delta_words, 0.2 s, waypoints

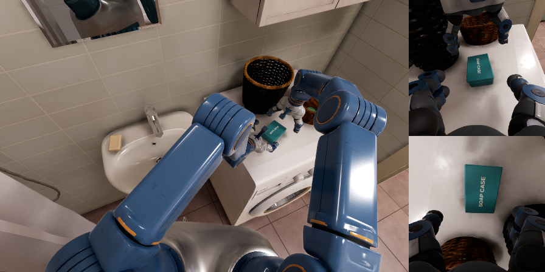R 342 681 553, -3 100 3, -68 -5 73, 106, tips 0 -65 116, 15 64 118, -15 64 118. L 243 689 478, 67 39 63, 64 13 -75, 94, tips 0 59 116, 15 -58 117, -15 -58 117. Camera 777, 0 82 57, 100 0 0

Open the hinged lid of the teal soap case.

R right 1 down 9 tipaway 0 open 1t500499500i500500500m500500500 L right 13 down 19 away 7 tipaway 0 close 1t500500500i500500500m500500500
